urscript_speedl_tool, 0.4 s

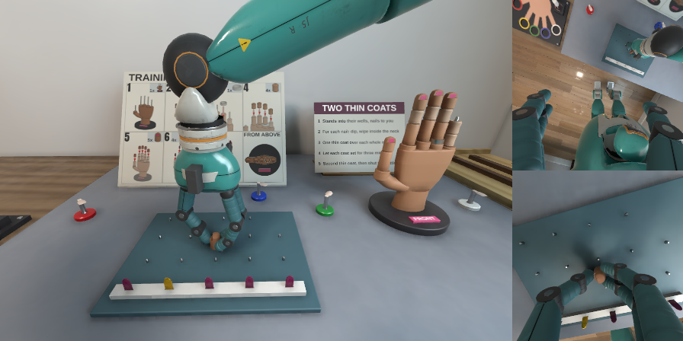R -66 231 270, 0 100 0, 98 0 -18, 9, tips 0 -13 146, 12 12 147, -12 13 147. L -190 -145 101, 0 100 0, 94 0 34, 126, tips 0 75 145, 12 -74 147, -12 -74 147. Base. Head -20 24. Camera 261, 0 41 91, 100 0 0

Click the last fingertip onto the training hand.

speedl(in_tool([0.002, 0.005, -0.011, 0.00, 0.00, -0.01]), a=5) # right
rq_move(255) # right
set_thumb([0.000, 0.056, -0.035]) # right
set_index([0.000, -0.038, -0.022]) # right
set_middle([0.000, -0.044, -0.022]) # right
speedl(in_tool([0.000, 0.000, 0.000, 0.00, 0.00, 0.00]), a=5) # left
rq_move(0) # left
set_thumb([0.000, 0.000, 0.000]) # left
set_index([0.000, 0.000, 0.000]) # left
set_middle([0.000, 0.000, 0.000]) # left
set_base([0.000, 0.000, 0.000])
set_head([0.00, 0.00])
